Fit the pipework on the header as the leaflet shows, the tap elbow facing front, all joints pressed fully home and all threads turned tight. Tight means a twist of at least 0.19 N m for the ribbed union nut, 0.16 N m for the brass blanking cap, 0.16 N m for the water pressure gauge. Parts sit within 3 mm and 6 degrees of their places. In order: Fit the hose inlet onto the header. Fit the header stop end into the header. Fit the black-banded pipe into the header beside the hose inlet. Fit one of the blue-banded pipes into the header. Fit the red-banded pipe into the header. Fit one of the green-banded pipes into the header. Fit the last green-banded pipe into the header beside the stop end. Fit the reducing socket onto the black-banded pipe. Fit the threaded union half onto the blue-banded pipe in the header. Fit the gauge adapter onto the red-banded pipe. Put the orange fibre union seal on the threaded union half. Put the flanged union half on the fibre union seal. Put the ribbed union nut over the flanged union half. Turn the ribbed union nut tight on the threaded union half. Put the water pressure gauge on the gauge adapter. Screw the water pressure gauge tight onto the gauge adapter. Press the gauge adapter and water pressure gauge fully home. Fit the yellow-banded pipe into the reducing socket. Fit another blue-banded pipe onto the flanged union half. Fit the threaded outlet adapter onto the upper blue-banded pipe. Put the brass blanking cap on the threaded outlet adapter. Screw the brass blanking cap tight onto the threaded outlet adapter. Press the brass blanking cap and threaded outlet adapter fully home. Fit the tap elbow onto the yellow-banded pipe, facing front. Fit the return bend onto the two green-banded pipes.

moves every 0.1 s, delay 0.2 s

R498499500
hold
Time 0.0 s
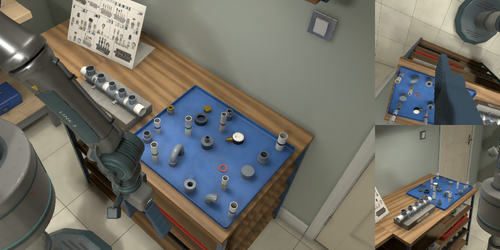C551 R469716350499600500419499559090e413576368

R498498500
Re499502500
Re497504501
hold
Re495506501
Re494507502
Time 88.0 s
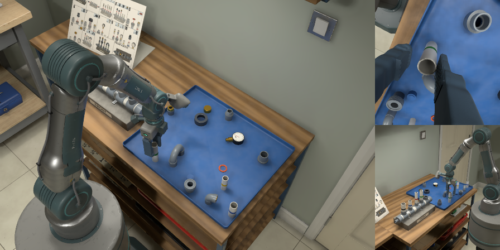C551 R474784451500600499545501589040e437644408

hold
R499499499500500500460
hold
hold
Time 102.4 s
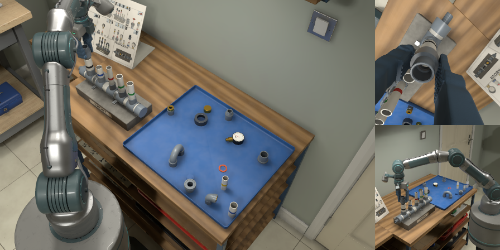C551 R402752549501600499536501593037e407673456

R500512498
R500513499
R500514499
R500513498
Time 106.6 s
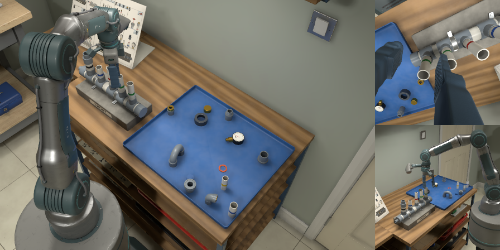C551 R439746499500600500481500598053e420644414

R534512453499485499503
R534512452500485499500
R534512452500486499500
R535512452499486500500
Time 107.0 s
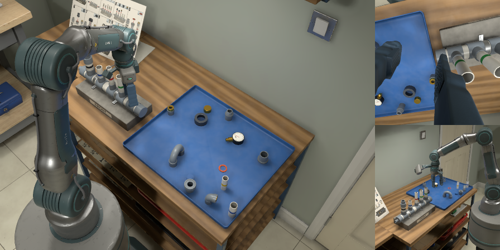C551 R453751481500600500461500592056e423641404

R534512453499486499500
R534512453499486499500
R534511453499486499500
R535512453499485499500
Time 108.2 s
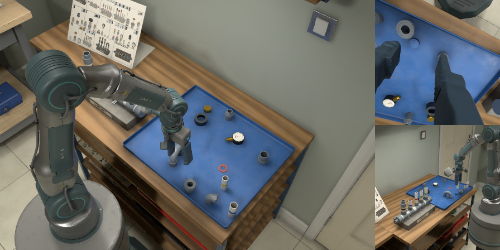C551 R494768426499600500416499554059e434640391

R514545481499494499500
R507540490
R502529496499499499500
R500514499
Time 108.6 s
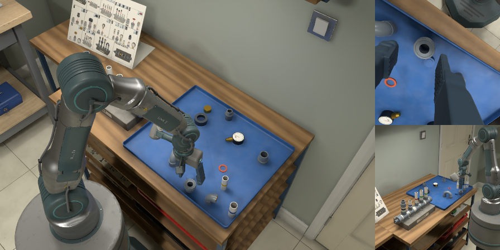C551 R501785418499600500411499545059e448645394

hold
R499499501
hold
hold
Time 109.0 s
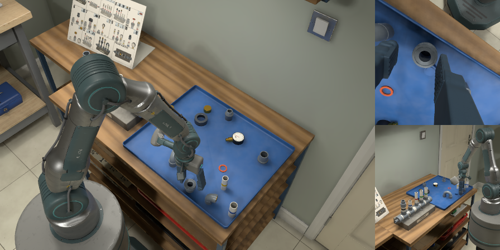C551 R501789417499600499411500545059e451646396

hold
hold
R498499501
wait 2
R499499500
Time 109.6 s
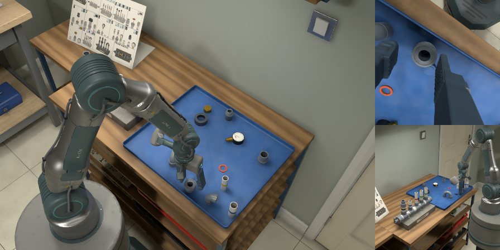C551 R501789418499600499411500545059e451646396

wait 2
R499507500
R500514500
R500519500
R501516499
R500510499
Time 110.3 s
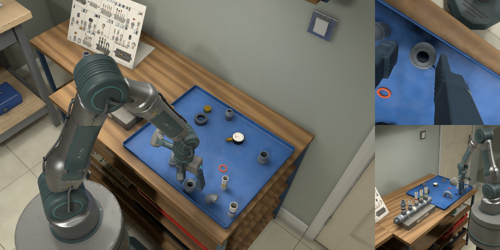C551 R501793418499600499411500545059e455649398

hold
hold
R499498500500500500460
R499499500500500500460
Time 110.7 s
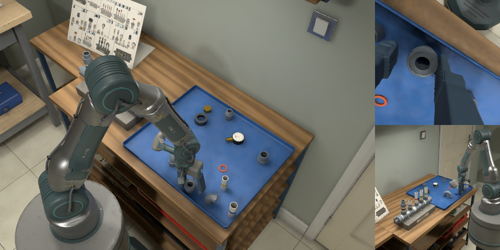C551 R501797418499600499411500545059e458650399

R499499500500500500460
R499499500500500500460
R499499500500500500490
R499499500500500499490
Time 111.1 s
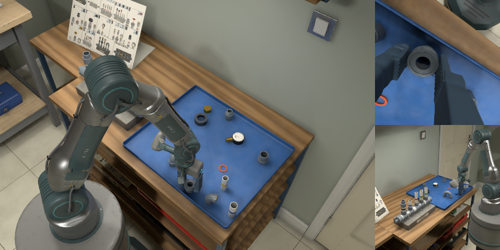C551 R501797418499600499411500545042e458650399

R499499500500500499490
hold
hold
hold
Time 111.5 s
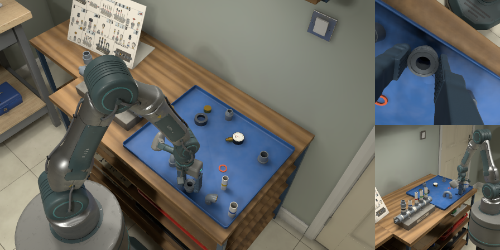C551 R501797418500600499411500545042e458650399

hold
R499490500
R498479501
R494464505500498500500
R489456511500496500500
R482455521500493500500
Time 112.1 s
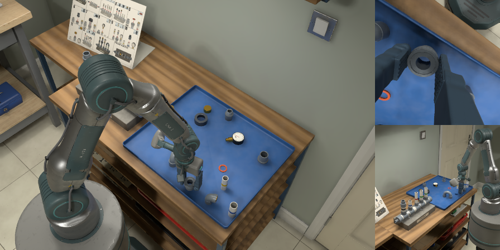C551 R501790419500600499410500544042e452647397

R474461530500490501500
R469469537500487501500
R466475540500486501500
R465478542501486501500
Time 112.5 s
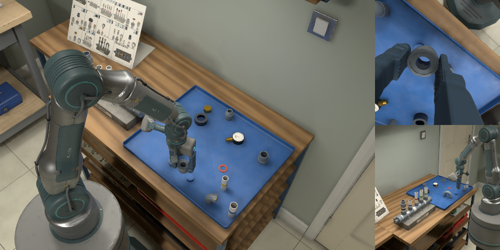C551 R492774429500600499406501533042e436641394

R464479542501486501500
R464479542501485501500
R464479542500485501500
R465479543501485501500
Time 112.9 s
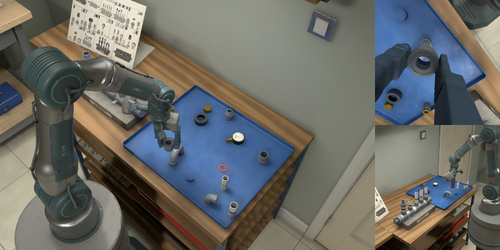C551 R478766446501600499401501514042e428639394

R465479543501486501500
R464479542501486501500
R464479542500485501500
R465480542500485501500
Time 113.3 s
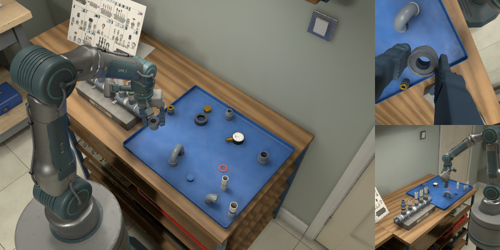C551 R464757462501600499400501494042e423639396

R465480542500485501500
R465479542501486501500
R465479542501486501500
R465479542501486501500
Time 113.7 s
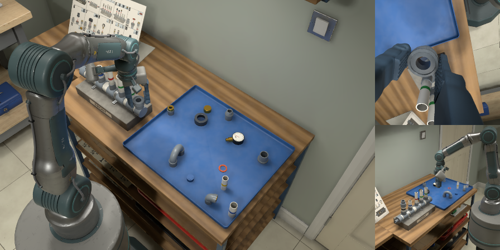C551 R451749479502600499403501474042e421640401

R465479542500485501500
R465479542500485501500
R465479542500485501500
R466479542501486501500
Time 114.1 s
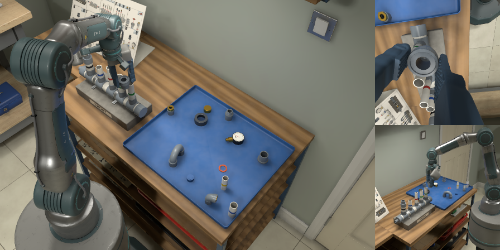C551 R437741496501600499411501455042e419642410

R466479541501486501500
R466482541501486501500
R465486541500485500500
R466500540500486500500
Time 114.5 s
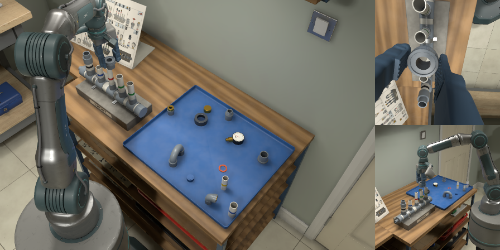C551 R423733513501600499421500439042e416647421

R469516536501487500500
R478534526501491501500
R488543515501495501500
R495539505501498501500
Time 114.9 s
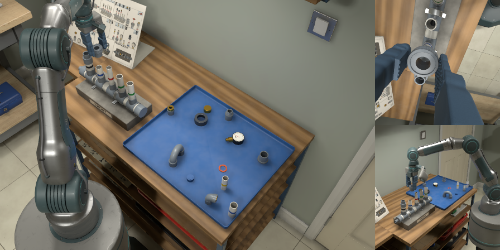C551 R411738528501600498433500426042e411654435

R499528500
R500513498
hold
hold
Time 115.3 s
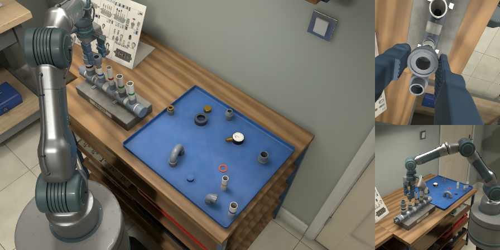C551 R409751529500600499435500424042e411657439

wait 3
R501498498
R501498497
hold
hold
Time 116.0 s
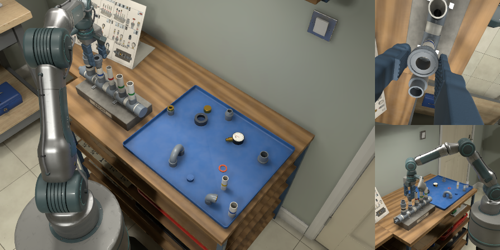C551 R410751529500600499434500425042e411657439

hold
R500503499
R500508499500500499500
R500511499
R500512499
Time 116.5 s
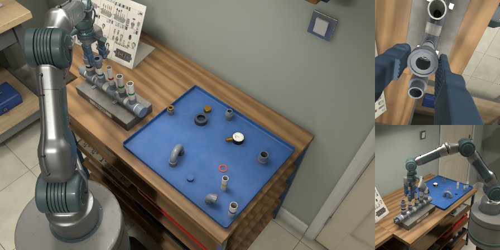C551 R410753529501600499434500425042e411657439

R500513498
R500514498
R500513498500500500500
R501512498
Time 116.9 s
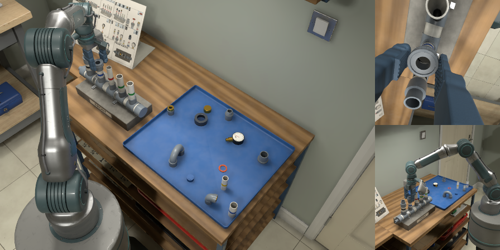C551 R410758529501600499434500424042e411659441

hold
R500508498
hold
R500507497
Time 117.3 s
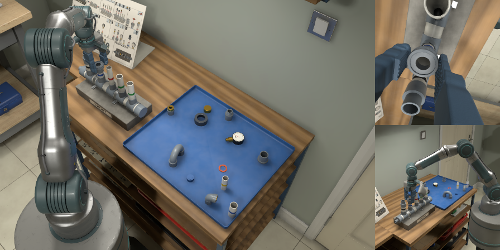C551 R410760529502600500435501424042e411659441

hold
R500505497
R500501498
R500500497498500501513
R500499497
R499499497
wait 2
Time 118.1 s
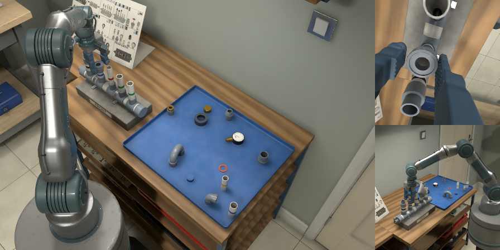C551 R410760529501600499435500424055e411659442

hold
hold
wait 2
R500490498
R500479498
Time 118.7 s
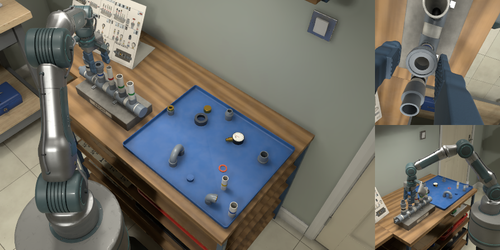C551 R409760529501600498435499424055e411659442

R500462498
R502452497
R514455493
R529468488500500500497
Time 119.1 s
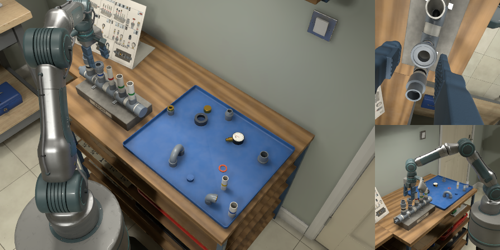C551 R409748529501600499435500424055e411656438

R544489484
R550504482
R553514480
R553514480
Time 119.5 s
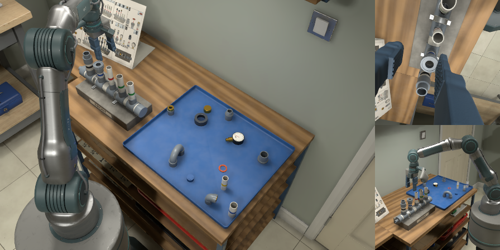C551 R424741524500600499435499424052e417653433

R554514480500501499500
R554514480500501499497
R553514480
R553514480501501500496
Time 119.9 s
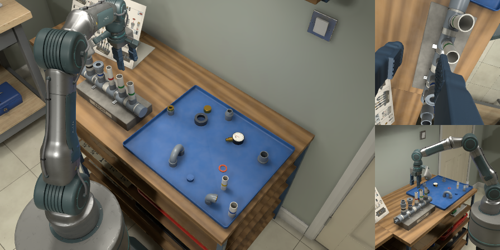C551 R446747516500600499434499425052e425652430

R552516480
R551520481
R547527482
R543534484
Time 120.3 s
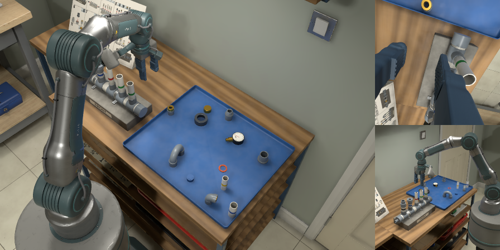C551 R467754509499600500434499425048e433653428

R536542487
R528548490
R518551492
R510549495
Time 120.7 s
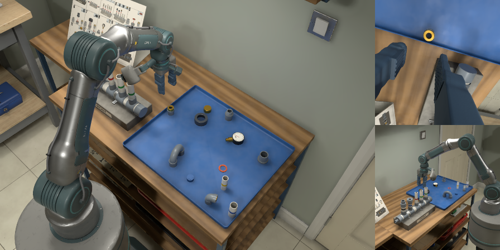C551 R482771504499600499434499425048e442658433

R504539497
R501528498
R500513499
hold
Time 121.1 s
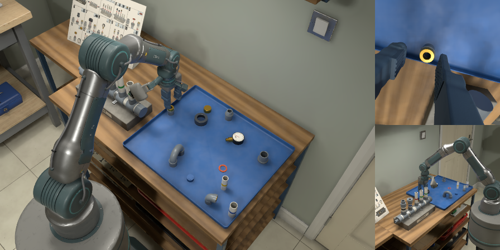C551 R485788503500600499434499425048e447664438

hold
hold
hold
hold
hold
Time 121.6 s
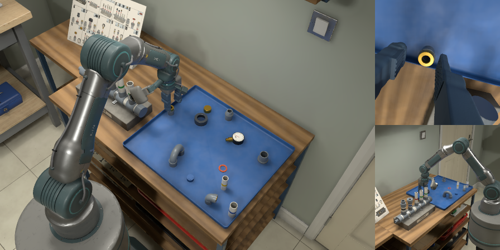C551 R485789503500600499434499425048e447665439

R499499500
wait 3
R500508499
R500518500
R500524500
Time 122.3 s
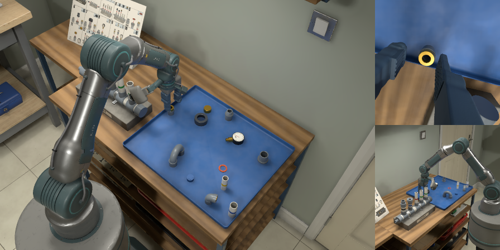C551 R484789503500600499434499425048e447665439

R501521501
R501512500
hold
R500498499
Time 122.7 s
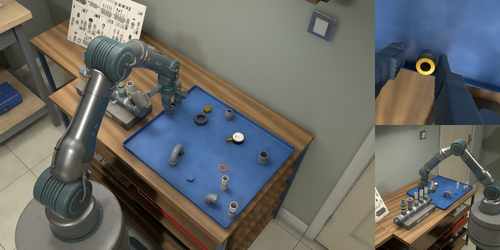C551 R485798504500600499434499425048e449670443

R499498499500501499460
R499499499500501500460
R500499499500500500460
R500499498500500500470
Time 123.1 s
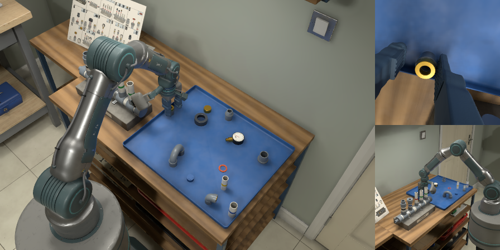C551 R485799504501600499433500426038e449669443

hold
hold
R500498499
hold
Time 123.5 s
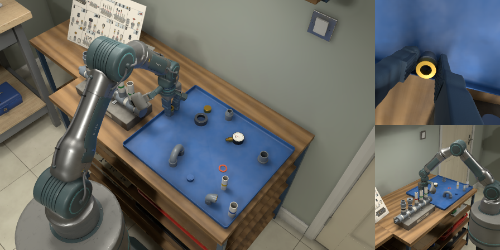C551 R485799504500600499433500426030e449669443

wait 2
R500491499
R500480499
R499464500
R497453500
R492446501
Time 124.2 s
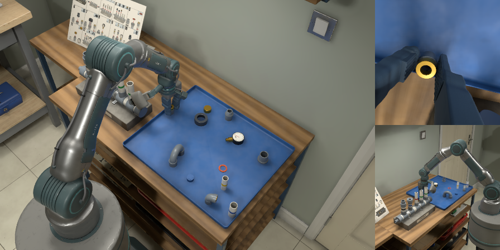C551 R485794504500600499433500426030e448666440

R487445502
R481447504
R475450505
R467455507500499500500
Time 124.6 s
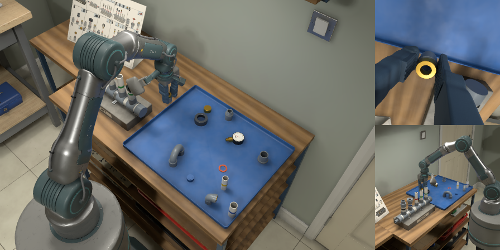C551 R481773505501600499433500426030e441657433

R461460508
R456466510
R453472511
R450477512500499501500
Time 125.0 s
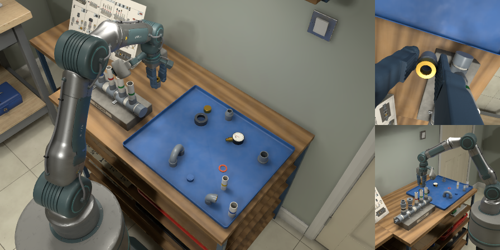C551 R468756508501600499433501425030e432652428

R449479512
R448481511
R448482511
R449482511500499501500
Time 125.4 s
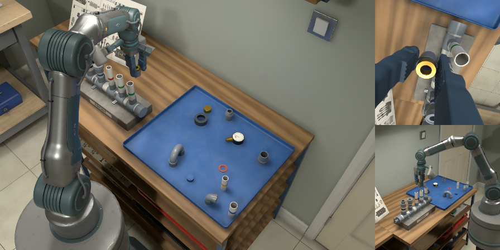C551 R448747513501600499434500425030e424650426

R453483511
R465493507
R480503504
R493506500
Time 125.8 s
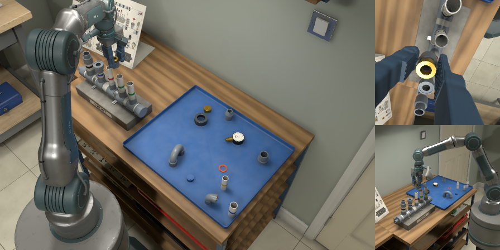C551 R428741517501600499434500424030e417650427

R498502499
hold
hold
R500498499
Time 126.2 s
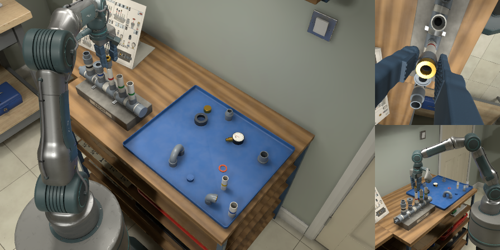C551 R425743518501600499434500424030e417650428

R500500499
R499505499
R499509499
R499511499
R500511499
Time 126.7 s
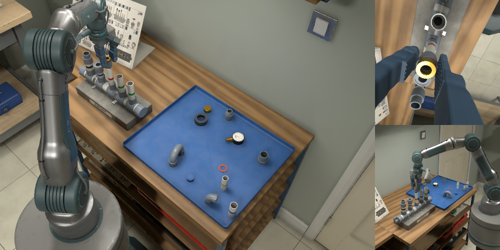C551 R424745518501600499434500424030e416650429

R500513499
R500514498
R500513498
R500508498
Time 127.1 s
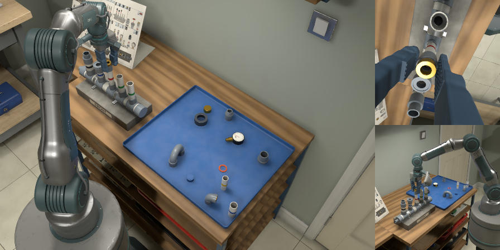C551 R424751518501600499434500424030e417652431

R500507498
hold
R500507498
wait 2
R500503498
R500500498499500501513
R499500498
hold
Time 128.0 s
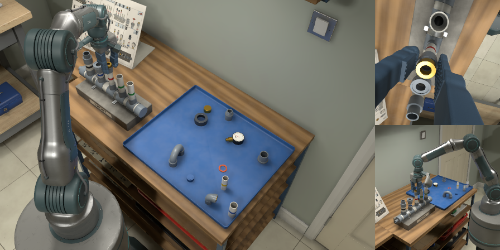C551 R424751518501600500435501424030e417651430

R499499497
hold
hold
R499499498499500500500
hold
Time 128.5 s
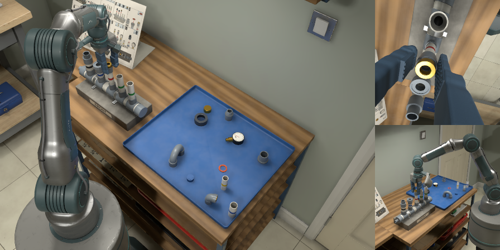C551 R424751518501600500435500424043e417651430

hold
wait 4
R501499498
hold
hold
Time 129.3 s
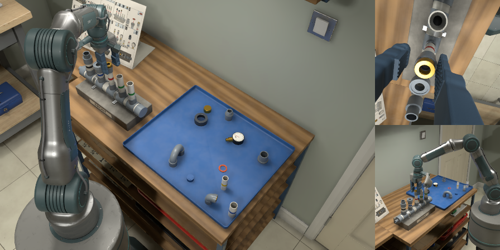C551 R424751518501600499435500424043e416651430

R500498498
hold
R500497498
R500490498
R499479498
R499463498
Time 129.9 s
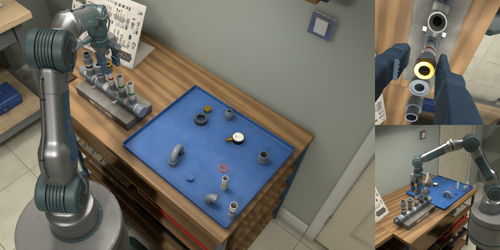C551 R424751518501600499435500424043e417651430

R502454496
R515465487
R530486477498501499500
R540506469
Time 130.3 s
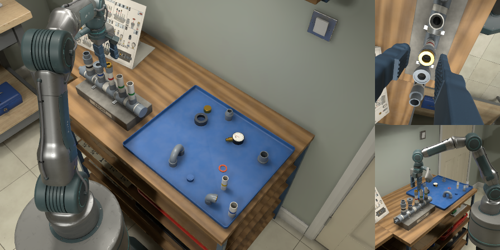C551 R425737517501600499434500424043e417648424

R543517467497502499500
R543521465498502498500
R543522466498502498497
R543522466498501498500
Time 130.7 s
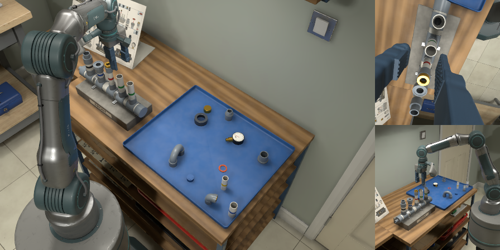C551 R440740506501600496433498426043e421646419

R544522466497502498500
R544522466497502498500
R543521466497501498500
R543522466498501498500
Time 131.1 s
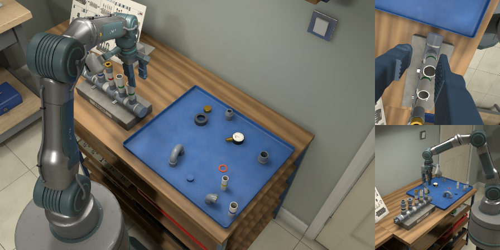C551 R458749493503600493431497427040e427645415

R543522466498501498500
R543522466498502499500
R543521466497501499500
R543522466497501499500
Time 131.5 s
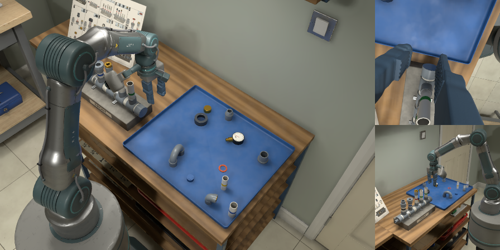C551 R473757481504599491431497428040e431645414

R543522467497501499500
R543522467
R543522466498501500500
R543522466497501500500
